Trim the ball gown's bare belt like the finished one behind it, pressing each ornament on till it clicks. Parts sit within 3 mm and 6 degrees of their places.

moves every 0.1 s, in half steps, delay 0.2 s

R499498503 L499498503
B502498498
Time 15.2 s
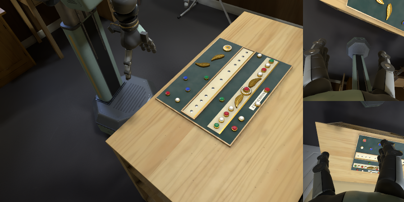C551 R468642407499600500547500588126t500425645i523574647m500574647r477574647e396550407 L527644510500600500452500412126t500576645i523426647m500426647r477426647e512551581

B509492494
B518485488
B526477483
B534470478
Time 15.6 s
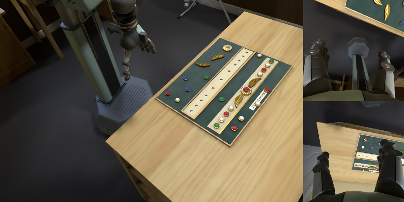C551 R467641402499600500549501587126t500425645i523574647m500574647r477574647e395550403 L528644505500600499451499413126t500576645i523426647m500426647r477426647e515551575

B540465474
B544461470
B546458468
B548457467
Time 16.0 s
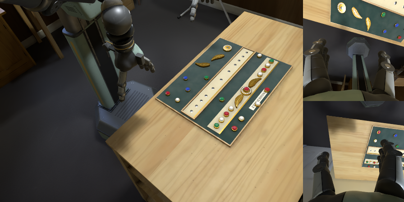C551 R465642379499600500555500584126t500425645i523574647m500574647r477574647e394550388 L533644477499600500445500417126t500576645i523426647m500426647r477426647e522552553

B548457467
B545459468
B542462471
L496498505 B537467475
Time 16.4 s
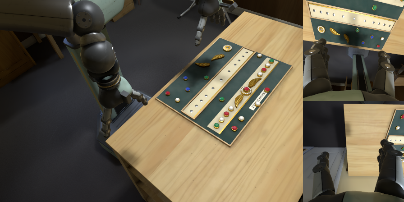C551 R456642342499600501564500577126t500425645i523574647m500574647r477574647e385550356 L534644431499600500436500423126t500576645i523426647m500426647r477426647e533551505

B532472478
B524479483
B516486489
B507494495
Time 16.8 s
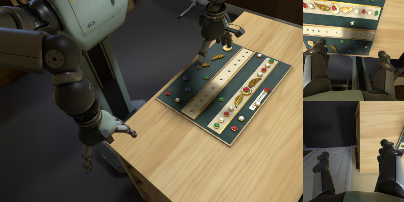C551 R449642320499600501569500573126t500425645i523574647m500574647r477574647e379550340 L533644404500600501431500428126t500576645i523426647m500426647r477426647e537551478

hold
hold
hold
hold
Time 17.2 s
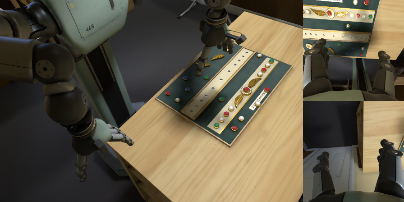C551 R448641318499600501569500572126t500425645i523574647m500574647r477574647e378550338 L532644402500600500430500428126t500576645i523426647m500426647r477426647e537551475

hold
hold
hold
hold
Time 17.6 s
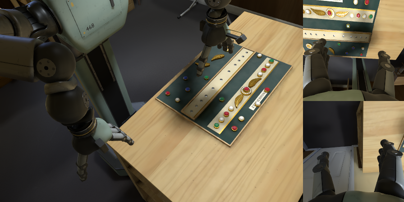C551 R448642318499600501569500572126t500425645i523574647m500574647r477574647e378550338 L533644401499600500430500428126t500576645i523426647m500426647r477426647e537551474

hold
E501500
E514503
E541508
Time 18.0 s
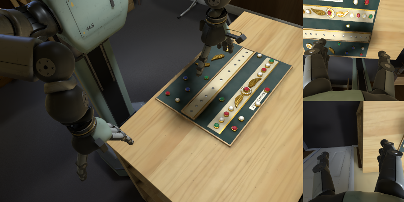C551 R448642318499600501569500572126t500425645i523574647m500574647r477574647e378550338 L533644402500600500430500428126t500576645i523426647m500426647r477426647e537551474

E572515
E594519
E596520
E577516
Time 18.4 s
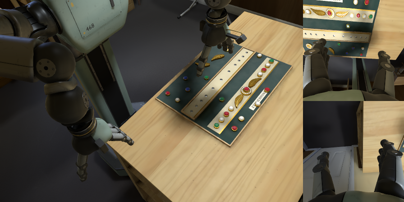C551 R448642318499600501569500572126t500425645i523574647m500574647r477574647e378550338 L533644402500600500430500428126t500576645i523426647m500426647r477426647e537551474

hold
hold
hold
hold
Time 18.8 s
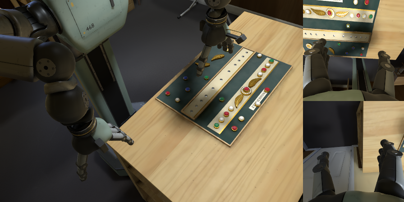C551 R448642318499600501569500572126t500425645i523574647m500574647r477574647e378550338 L533644402500600500430500428126t500576645i523426647m500426647r477426647e537551474

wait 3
Li500499500r500499500
Li500493497r500493497
Li500486493r500486493
Li500482490r500482490
Li500479487r500479487
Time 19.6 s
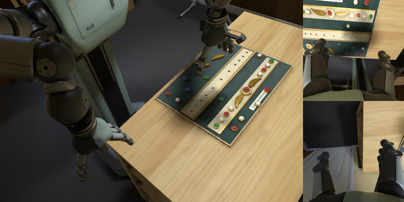C551 R448642318499600501569500572126t500425645i523574647m500574647r477574647e378550338 L533644402500600500430500428126t500576645i523422645m500426647r477422645e537551474

Li500485489r500485489
Li500490492r500490492
hold
hold
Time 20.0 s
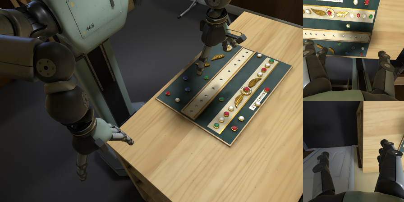C551 R448642318499600501569500572126t500425645i523574647m500574647r477574647e378550338 L533644402500600500430500428126t500576645i523401632m500426647r477401632e537551474

L500508502500498500500t500497500m500503500
L505518503t500494500m500506500
L509528502500496500500t500491500m500509500
L511536502500492500500t500490500m500510500
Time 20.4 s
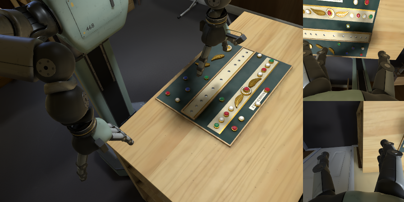C551 R448642318499600501569500572126t500425645i523574647m500574647r477574647e378550338 L533646402500600500431500428126t500574645i523398629m500428647r477398629e538553474

L511540504500492500500t500490500m500511500
L511540504500494500500t500492500m500511500
L511540502498494498500t500493500m500511500
L509540502498492498500t500494500m500511500
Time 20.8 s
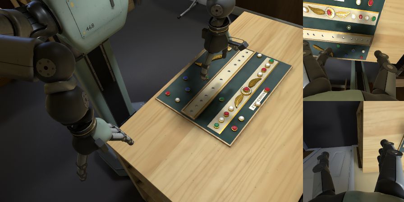C551 R448642318499600501569500572126t500425645i523574647m500574647r477574647e378550338 L535653402499600501434500425108t500564645i523398629m500439647r477398629e540556473

L509538504500492500500t500494499m500511500
L511538504500494500500t500493499m500511500
L511540502500494500500t500492499m500511500
L511540502500492500500t500491500m500512500
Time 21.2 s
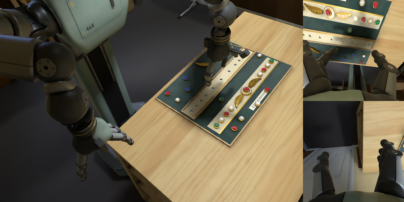C551 R448642318499600501569500572126t500425645i523574647m500574647r477574647e378550338 L538663402500600500439500421084t500556645i523398629m500454647r477398629e542563471

L511540502500492500500t500491500m500512500
L511538502498494498500t500491500m500512500
L511538502498494498500t500491500m500512500
L511538504500492500500t500491500m500506500
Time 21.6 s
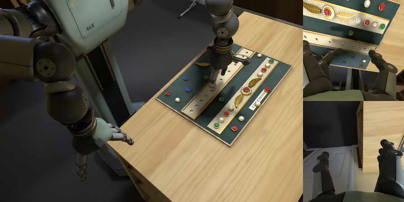C551 R448642318499600501569500572126t500425645i523574647m500574647r477574647e378550338 L540671402499600501442500418065t500548645i523398629m500465647r477398629e544567470

L511540504500492500500t500490500m500505500
L511538502500494498500t500489500e501520487
L511538502500494500500t500488500e501520485
L511538502500492500500t500495500m500502500
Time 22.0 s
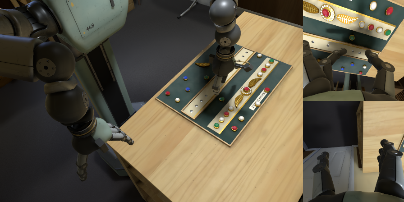C551 R448642318499600501569500572126t500425645i523574647m500574647r477574647e378550338 L543681402500600500447500415044t500537645i523398629m500476647r477398629e545573468

L509534502t500490497i500502502m500516494r500502502
L507526503498496498500t500498500i500499500m500501500r500499500e505530497
L504516501t500496500e506528501
L500508502500498500500t500498501m500492502e504520497
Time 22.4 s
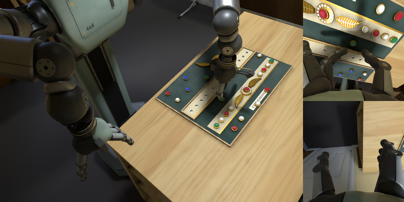C551 R448642318499600501569500572126t500425645i523574647m500574647r477574647e378550338 L545688402500600501451500413031t500529645i523398630m500480646r477398630e546577466

Le502512498
Lm500498500
hold
hold
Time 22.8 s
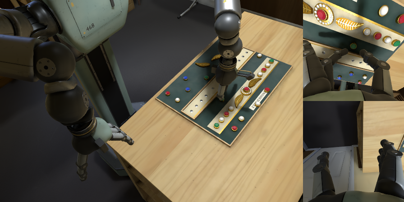C551 R448642318499600501569500572126t500425645i523574647m500574647r477574647e378550338 L545691402500600500452500412029t500525645i523399630m500478646r477399630e547581467

Li500498498r500498498
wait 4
L499498504
hold
hold
L498498502
hold
L498500502
L498518502
L496536503
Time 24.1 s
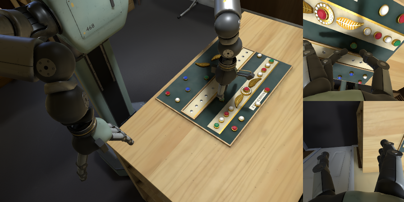C551 R448642318499600501569500572126t500425645i523574647m500574647r477574647e378550338 L545691402500600500452500412029t500524645i523399631m500478646r477399631e547581467

L496536503
L500528502t500498500i500498498m500501500r500498498
L500524502t500495500m500504500
L498522502
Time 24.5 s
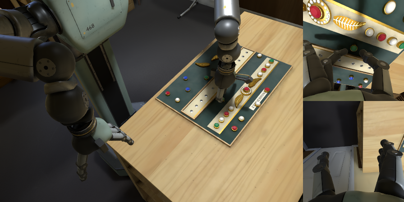C551 R448642318499600501569500572126t500425645i523574647m500574647r477574647e378550338 L545697402500600500452500412029t500524645i523399631m500478646r477399631e547585466

L498512502t500495500i500498498m500504500r500498498
Lt500496500m500504500
L501506504t500496500m500504500
Lt500495500m500505500
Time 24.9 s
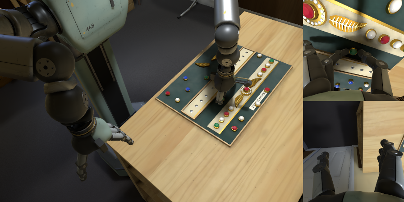C551 R448642318499600501569500572126t500425645i523574647m500574647r477574647e378550338 L545700402500600500452500412021t500520645i523400631m500481646r477400631e547587465

L501504506t500499499i500498498m500502499r500498498
Li500499499r500499499
Lt500499499
Li500499499m500501500r500499499
hold
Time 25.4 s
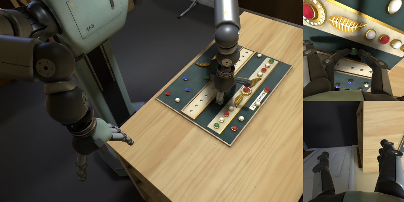C551 R448642318499600501569500572126t500425645i523574647m500574647r477574647e378550338 L545700402500600500452500412019t500520644i523401632m500483646r477401632e547587465

hold
L501498504
L501492504
L498480502
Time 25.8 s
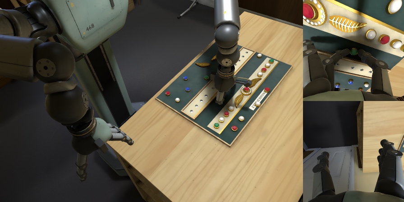C551 R448642318499600501569500572126t500425645i523574647m500574647r477574647e378550338 L545700402500600500452500412019t500520644i523402633m500483646r477402633e547587465

L494468501500498500500i500498499r500498499
L479460496500488500500
L457460489500472500500
L432474478500456500500i500501500m500502499r500501500
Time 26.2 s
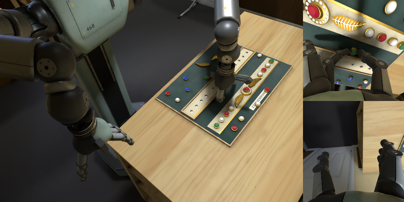C551 R448642318499600501569500572126t500425645i523574647m500574647r477574647e378550338 L544696402500600500454500411019t500520644i523402633m500482647r477402633e547585466

L412492471500444500500i500502501r500502501
L401500468500438500500
L404500469500438500500
L419504474500448500500e478514452
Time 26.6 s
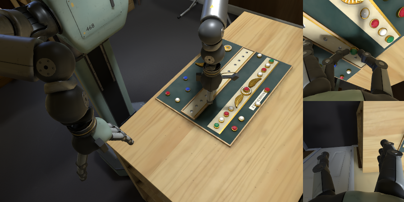C551 R448642318499600501569500572126t500425645i523574647m500574647r477574647e378550338 L526691395500600500493500400019t500520644i523403633m500483646r477403633e545586459

L437508481500458500500
L459506488500472500500
L476504495498484500500
hold
